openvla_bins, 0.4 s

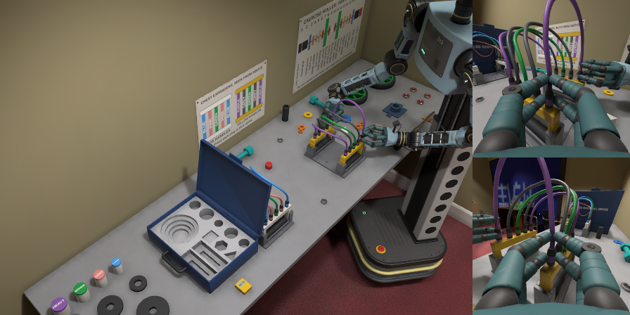R 431 -177 2100, -23 63 -74, -97 -21 12, 1, tips 18 -6 132, 19 11 132, -19 12 131, -19 -12 130. L 551 -99 2014, -99 -12 6, 12 -69 71, 0, tips 19 5 131, 19 -11 132, -19 -15 131, -19 9 131. Base. Camera 1447, 0 -73 -68

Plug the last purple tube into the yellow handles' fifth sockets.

128 131 131 131 129 127 0 128 128 128 128 128 128 128 128 128 128 128 128 129 130 131 126 129 127 0 128 128 128 128 128 128 128 128 128 128 128 128 128 128 128
